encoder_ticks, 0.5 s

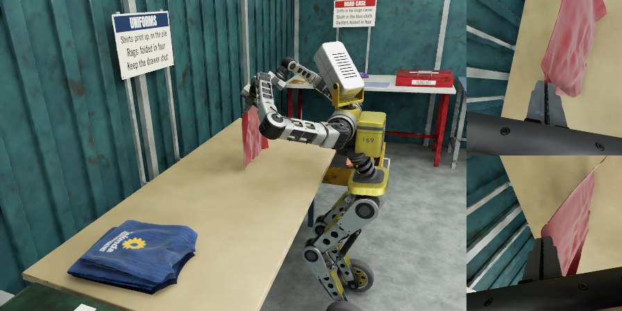R joints 109 50 -71 103 95 -81 141, 491 -147 1163, 54 38 -75, -81 -1 -59, 2. L joints 112 45 -75 104 93 -79 -32, 488 114 1159, 55 -36 -75, -81 -1 -58, 2. Torso joints 348. Base. Camera -182 1711 1620, 40 -84 -37, -91 -41 -5
3290,2612,1239,3225,3124,1127,3652,2,3320,2563,1195,3237,3108,1148,1679,2,348,0,0,2048

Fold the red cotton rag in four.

3244,2648,1218,3304,3107,1139,3696,0,3294,2589,1159,3307,3093,1159,1725,2,349,0,0,2048
